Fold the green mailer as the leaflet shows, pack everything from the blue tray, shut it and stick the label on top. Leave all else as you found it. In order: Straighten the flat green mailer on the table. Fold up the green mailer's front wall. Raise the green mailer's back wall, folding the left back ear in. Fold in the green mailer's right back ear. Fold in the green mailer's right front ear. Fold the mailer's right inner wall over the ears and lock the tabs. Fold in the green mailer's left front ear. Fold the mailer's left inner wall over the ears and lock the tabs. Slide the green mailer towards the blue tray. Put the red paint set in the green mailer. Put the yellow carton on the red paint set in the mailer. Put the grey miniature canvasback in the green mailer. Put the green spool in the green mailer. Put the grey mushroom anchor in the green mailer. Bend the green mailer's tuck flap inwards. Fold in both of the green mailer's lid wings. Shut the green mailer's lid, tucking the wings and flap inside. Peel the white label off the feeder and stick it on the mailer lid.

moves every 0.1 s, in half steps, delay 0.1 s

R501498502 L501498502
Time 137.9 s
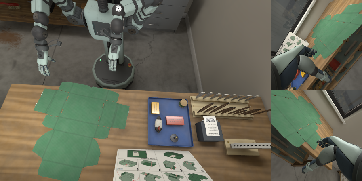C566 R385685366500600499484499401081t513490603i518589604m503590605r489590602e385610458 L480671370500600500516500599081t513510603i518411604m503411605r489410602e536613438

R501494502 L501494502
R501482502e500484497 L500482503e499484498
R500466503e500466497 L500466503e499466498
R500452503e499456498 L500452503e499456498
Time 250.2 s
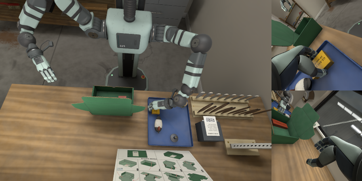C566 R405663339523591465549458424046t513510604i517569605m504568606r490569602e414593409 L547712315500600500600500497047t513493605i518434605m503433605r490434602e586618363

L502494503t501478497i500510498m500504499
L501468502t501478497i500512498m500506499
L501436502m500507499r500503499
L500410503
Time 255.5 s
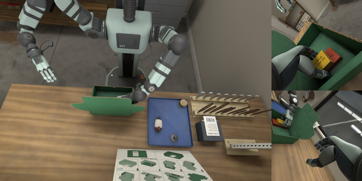C566 R405663339523591465549458424046t513510604i517569605m504568606r490569602e414593409 L494706319500600500600500497061t513498605i517425605m503425605r489425602e557614358

L502442503
L502416503
L502406503
L501436502
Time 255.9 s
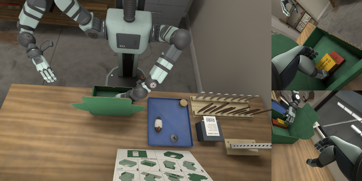C566 R405663339523591465549458424046t513510604i517569605m504568606r490569602e414593409 L494695319500600500600500497061t513498605i517424605m503425605r489424602e559609362

L501476502
hold
hold
L555494521500502500500t500501500i500498500m501498500r500498500
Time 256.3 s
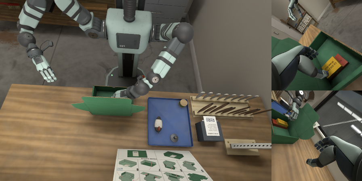C566 R405663339523591465549458424046t513510604i517569605m504568606r490569602e414593409 L494687319500600500600500498061t513498605i517424605m503425605r489424602e560606365

L612490537500506500500t500505500i500494500m501494500r500495500
L637492531500508500500t500508500i500491500m500491500r500492500
L641498513500508500500t500510499i500492500m500489500r501492500
L639500500500508500500t500508499i500493499m500491500r501493500
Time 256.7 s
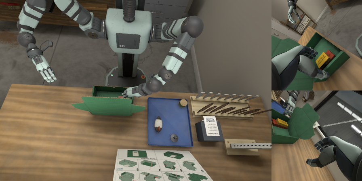C566 R405663339523591465549458424046t513510604i517569605m504568606r490569602e414593409 L512685324500600500600500494071t512502605i517418605m504419605r489419602e571601371

L634500493502506499500m500495500r500494500e565512521
L616500472502506499500
L594500446
L562500409499504498500
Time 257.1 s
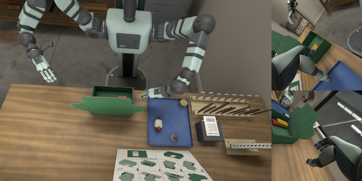C566 R405663339523591465549458424046t513510604i517569605m504568606r490569602e414593409 L537685322499600500599501490081t512510603i517412605m503411605r490411602e585604376

L535502382
L521516380502502499500
L518528393
L514524425
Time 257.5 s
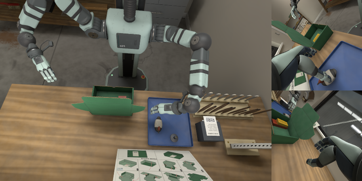C566 R405663339523591465549458424046t513510604i517569605m504568606r490569602e414593409 L550687298500600501599500487081t512510603i517412605m503411605r489410602e584619361

L507510470497500500500
L502498496
L501496504
hold
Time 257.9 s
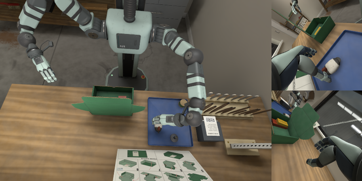C566 R405663339523591465549458424046t513510604i517569605m504568606r490569602e414593409 L552690288500600501599500486081t512510603i517412605m503411605r489410602e581630354

hold
hold
R500500500 L501500502
L500500503
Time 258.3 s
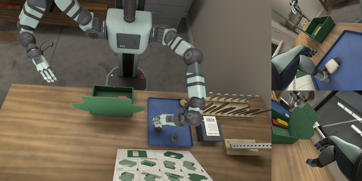C566 R405663339523591465549458424046t513510604i517569605m504568606r490569602e414593409 L552690288500600500599500486081t512510603i517412605m503411605r489410602e581630354

R501500502
hold
hold
L503538500500498500500t500499501i500502501m500501500r500502500
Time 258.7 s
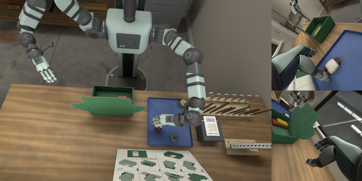C566 R405663339523591465549458424046t513510604i517569605m504568606r490569602e414593409 L551691288500600500599500486081t512510603i517412605m503411605r489410602e581631354

L502576499500496500500t500496501i500505501m500504500r500505500
L500580500500496500500t500495501r500505500
L500562500t500495501i500505500m500505500r500505500
L501550502i500504500m500505500r500505500
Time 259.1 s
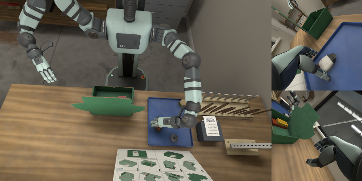C566 R405663339523591465549458424046t513510604i517569605m504568606r490569602e414593408 L551704288500600500599500489079t512507604i517417606m503415605r489415602e581636352

L501542504i500504500m500505500r500505500
L501524504i500504500m500505500r500505500
Li500504500m500505500r500505500
Lt500498500i500504500m500505500r500505500
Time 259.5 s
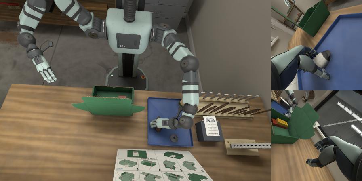C566 R405663339523591465549458424046t513510604i517569605m504568606r490569602e414593409 L551712288500600500599500489070t513504605i517422606m504421605r489421602e580641351

Lt500498499i500504500m500505500r500505500
Lt500497500i500504500m500505500r500505500
Lt500497500i500504500m500505500r500505500
Lt500496500i500504500m500505500r500505500
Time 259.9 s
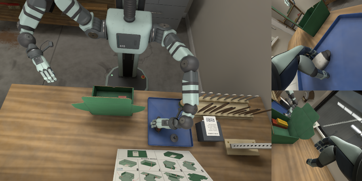C566 R405663339523591465549458424046t513510604i517569605m504568606r490569602e414593409 L551712288500600500599500489062t513501605i517427605m504427605r489427602e580641351

Li500504500m500505500r500505500
Lt500497500i500504500m500505500r500505500
L501500502t500496500i500505500m500505500r500505500
Lt500496500i500505500m500505500r500505500
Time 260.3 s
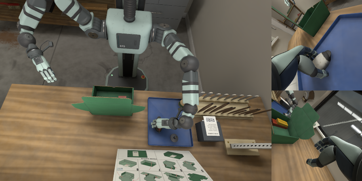C566 R405663339523591465549458424046t513510604i517569605m504568606r490569602e414593409 L551712288500600500599500489054t513497605i517431605m504432605r489432602e580641351

Li500505500m500505500r500505500
Lt500496500i501505500m500505500r500505500
Lt500496500i501505500m500506500r500505500
Lt500501500i500506500m500500499r500505500
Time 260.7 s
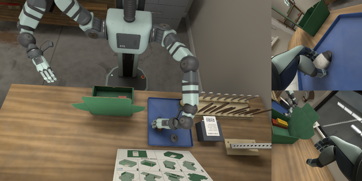C566 R405663339523591465549458424046t513510604i517569605m504568606r490569602e414593409 L551712288500600500599500489045t513494605i517437606m504437606r489438602e580641350

Lt500493500i500504499m500502499r500501500
R501498504 L501498504t500483499i499506499m500503499r500501500
Lt501475497i500509498m500506499r500502499
L501496504t501478497
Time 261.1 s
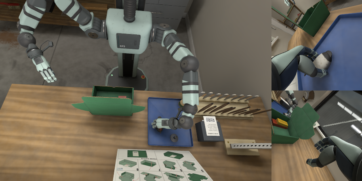C566 R405663339523591465549458424046t513510604i517569605m504568606r490569602e414593409 L551712288500600500599500489042t513493605i518439606m504438605r489440602e580641351

Lt501478497i500512497m500508498
hold
Lt500478497
hold
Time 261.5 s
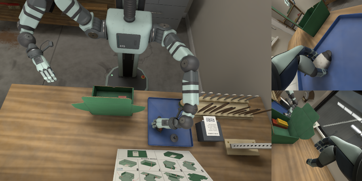C566 R405663339523591465549458424046t513510604i517569605m504568606r490569602e414593409 L551712288500600500599500489041t514493605i518439605m503439605r489440602e580640351

hold
Le504498502
hold
hold
hold
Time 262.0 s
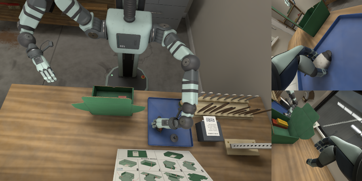C566 R405663339523591465549458424046t513510604i517569605m504568606r490569602e414593409 L551712288500600500599500489041t514493605i518439605m503439605r489440602e581640351

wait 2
L500468503e493496498
L500434503t499478497e494480502
L501408504e503454515
R501498504 L500402510e511444524
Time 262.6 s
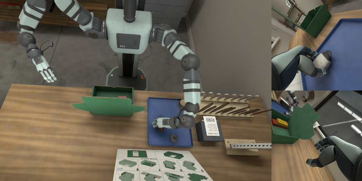C566 R405663339523591465549458424046t513510604i517569605m504568606r490569602e414593409 L551705288500600500599500489041t514493605i518439605m503439605r489440602e580637352

L496422542501494502500e525450531
L492452573500488500500e558456549
L490470612502484499500
L489480627500482497500
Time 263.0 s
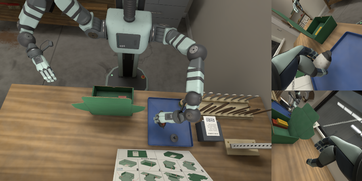C566 R404663339523591465549458424046t513510604i517569605m504568606r490569602e414593409 L550691291499600500600501492041t513493605i518439605m503439605r489440602e587626359

L487492627502478499500
L483492632502478499500
L456494609501470502500
L417498563501454502500
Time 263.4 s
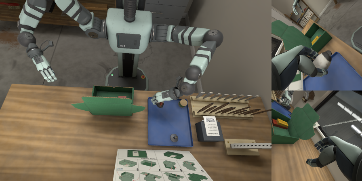C566 R405663339523591465549458424046t513510604i517569605m504568606r490569602e414593409 L548687318500600499600500507041t513493605i518439605m503439605r489440602e608623379

L385500525503444500500
L370500509503438500500e431462447
L368498503500436500500e402452438
L370498499498436501500
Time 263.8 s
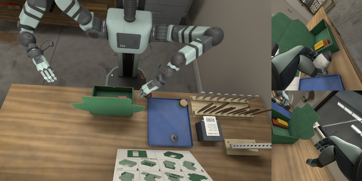C566 R405663339523591465549458424046t513510604i517569605m504568606r490569602e414593408 L525686330501600500588499547041t513493605i518439605m503439605r489440602e604619376

L376498490500438503500
L382498475500436503500
L388498466498436501500
L389500465498436501500
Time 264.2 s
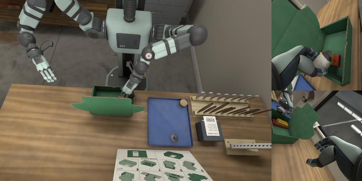C566 R405663339523591465549458424046t513510604i517569605m504568606r490569602e414593409 L498686327501600500557499582041t513493605i518439605m503439605r489440602e572607366

L393498467498438501500e330518496
L402498468498442501500e345538502
L418500473501450502500e367548509
L453500487501472502500t498478496i499512497r501502500e422534508
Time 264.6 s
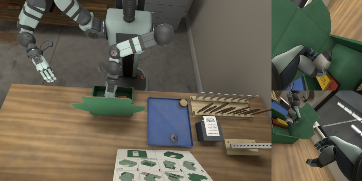C566 R404663339523591465549458424046t513510604i517569605m504568606r490569602e414593409 L475686319501600500515500599041t513493605i518439605m503439605r489440602e536610365

L487498499498490501500e474514502
hold
hold
Lt501478497r500504499
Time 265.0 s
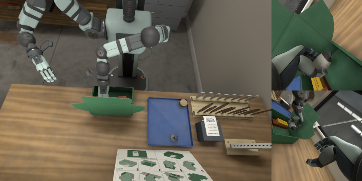C566 R405663339523591465549458424046t513510604i517569605m504568606r490569602e414592409 L468686317500600500502500600041t511493604i517439605m503439605r490440602e526614366

hold
hold
R501498502
hold
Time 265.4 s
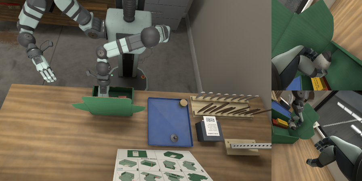C566 R404663339523591465549458424046t513510604i517569605m504568606r490569602e414593409 L468686317500600500502500600041t512493604i517439605m503439605r489440602e526614366

hold
hold
L501528502
L503558500t502478497m501508497
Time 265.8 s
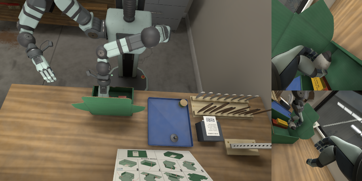C566 R404663339523591465549458424046t513510604i517569605m504568606r490569602e414593409 L468687317500600500502500600041t512493604i517439605m503439605r489440602e526614366

L503570500
L501566502
L502564503
L502558503
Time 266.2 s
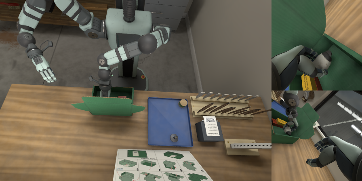C566 R404663339523591465549458424046t513510604i517569605m504568606r490569602e414593409 L468702317500600500502500600041t513493604i517440605m504439605r490441602e524620362

L501546502e494538482
L501536502e500540480
L503518500e501526487
L503504500
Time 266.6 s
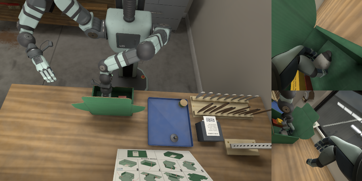C566 R404663339523591465549458424046t513510604i517569605m504568606r490569602e414593409 L468712317500600500502500600041t513493604i517440605m504439605r490441602e523628358

R502498503
L502498503
hold
hold
R504498502
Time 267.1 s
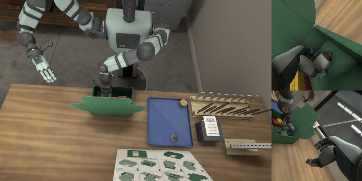C566 R404663339523591465549458424046t513510604i517569605m504568606r490569602e414593409 L468712317500600500502500600041t513493604i517440605m504439605r490441602e523629358

L503498500
R504496502
hold
hold
hold
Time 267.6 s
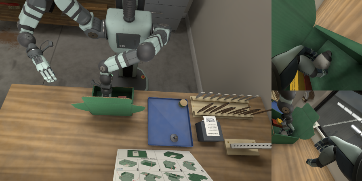C566 R405663339523591465549458424046t513510604i517569605m504568606r490569602e414592409 L468712317500600500502500600042t513493604i517439605m504439605r490441602e523629358

Lt500488499i500505499m500504499r500501500
Lt499500500i500501500m500501500r500501500
Lt500501500i500499500m500499500r500499500
Lr500499500
Lt500499500i500499500m500499500r500498500
Lt500501500i500499500m500498500r500498500
Lt500504500i500494500m500494500r500495500
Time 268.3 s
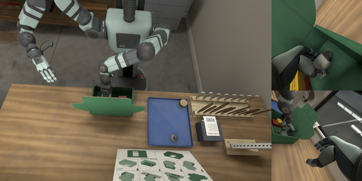C566 R405663339523591465549458424046t513510604i517569605m504568606r490569602e414592409 L468712317500600500502500600045t513496604i517438605m504438605r489440602e523629358

Lt500507500i500488500m500488500r500488500
Lt500504500r500488500
Lt499500500
L502488503t500496500
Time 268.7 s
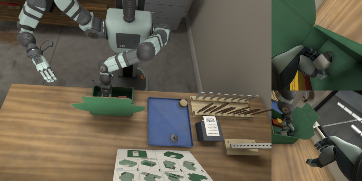C566 R405663339523591465549458424046t513510604i517569605m504568606r490569602e414592409 L468712317500600500502500600058t513500604i517430606m504430605r489432602e523629358

L502472503t500496500
L502450503t500496500
L504426502
L501408502
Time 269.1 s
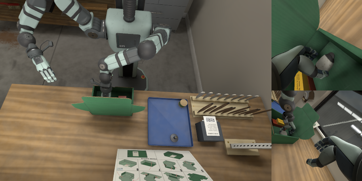C566 R405663339523591465549458424046t513510604i517569605m504568606r490569602e414592409 L468706317500600500502500600059t513497604i517426605m504426605r489426602e524625359

L502404503
L502426503
L501464502
L501490502
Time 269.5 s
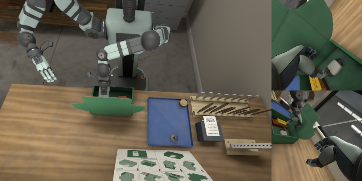C566 R405663339523591465549458424046t513510604i517569605m504568606r490569602e414592409 L468688317500600500502500600058t513496604i517426605m504426605r489426602e527616364

hold
hold
L554498520t500503500i500497500m499497500r500496500e546474498
L607496538t500507500i500493500m499493500r500493500e594452500
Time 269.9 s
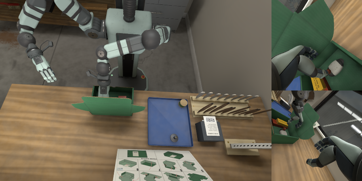C566 R405663339523591465549458424046t513510604i517569605m504568606r490569602e414592409 L468687317500600500502500600058t513496604i517426605m504426605r489426602e526615364

L634494543t500509500i500491500m500491500r500490500e610444511
L632494544m500493500r500493500e609456516
L626494543
L626496539
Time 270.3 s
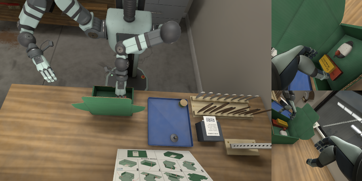C566 R405663339523591465549458424046t513510604i517569605m504568606r490569602e414592409 L493686325499600500502500600075t513504604i517417605m503417605r489416602e549605366

L629498524
L632500507
L634500500e637528531
L633500499e638542542
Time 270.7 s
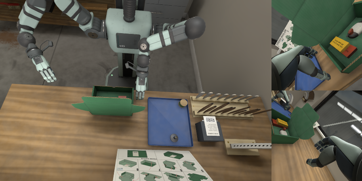C566 R405663339523591465549458424046t513510604i517569605m504568606r490569602e414593409 L521685330500600500502500600077t513505604i517416605m503416605r489416602e576603371

L634498496e632554554
L631498493
L632498487
R501500502 L631500483
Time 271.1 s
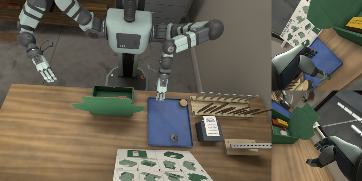C566 R405663339523591465549458424046t513510604i517569605m504568606r490569602e414593409 L550685329500600500502500600077t513505604i517416605m503416605r489416602e605614383

L631500483
L630502484
L630512484499502498500e545590551
L618520485e531580539
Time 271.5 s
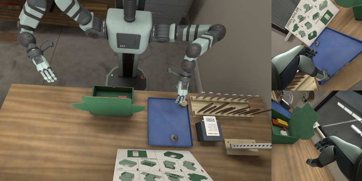C566 R405663339523591465549458424046t513510604i517569605m504568606r490569602e414593408 L578685325499600500502500600077t513505604i517416605m503416605r489416602e623633398

L574516493e513548518
L526506498
hold
hold
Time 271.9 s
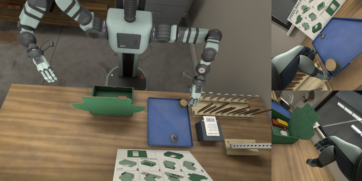C566 R405663339523591465549458424046t513510604i517569605m504568606r490569602e414593408 L595689323499600500503500600077t513505604i517416605m503416605r489416602e627645404

hold
L500498503
hold
R500498503
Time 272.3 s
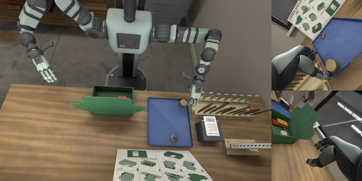C566 R405663339523591465549458424046t513510604i517569605m504568606r490569602e414593408 L595689322500600500503500600077t513505604i517416605m503416605r489416602e627645404

hold
hold
L500534500t500498500i500502500m500502500r500501500
L500570497t500494500i500505500m500505500r500504500
L500578497m500505500
